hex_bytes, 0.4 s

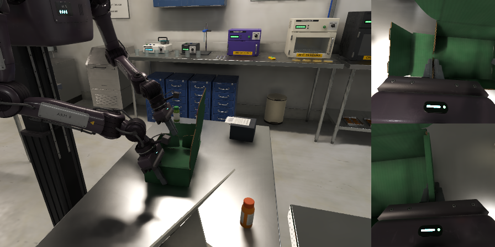R -80 524 660, 42 91 -9, -20 0 -98, 9. L -54 459 902, 45 89 -9, -20 0 -98, 5. Base. Camera 544, -1 42 91, 100 1 0

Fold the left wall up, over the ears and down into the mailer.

7FE7FD7FB800800800F648805C86CB63875473AB69800800800
